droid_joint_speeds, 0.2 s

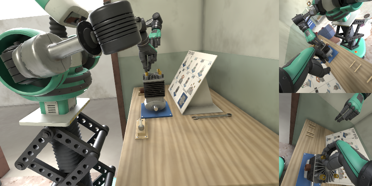R joints 109 21 -87 108 90 -59 23, 390 127 213, 0 0 -100, 37 93 0, 8, tips 11 34 123, 24 61 125, 5 53 121, -10 41 58, -22 41 53. L joints 114 66 -86 77 132 -110 -83, 443 344 282, 0 0 -100, 34 94 0, 20, tips 15 -30 124, 24 -65 126, 7 -64 125, -10 -40 66, -21 -39 59. Torso joints 248. Base. Camera 373 -680 347, -4 95 -30, 100 1 -9

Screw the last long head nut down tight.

[-0.56, -0.19, 0.46, -0.73, 1.12, -0.42, -2.75, 0.78, 0.009, -0.013, 0.006, 0.000, 0.000, 0.000, 0.000, 0.041, 0.014, 0.000, 0.000, 0.005, 0.003, -0.010, 0.025, 0.00, -0.01, 0.00, 0.00, 0.00, 0.00, 0.00, 0.79, 0.000, 0.000, 0.000, 0.000, 0.000, 0.000, 0.000, 0.000, 0.000, 0.000, 0.000, 0.000, 0.000, 0.000, 0.000, 0.001, 0.000, 0.002, 0.00]
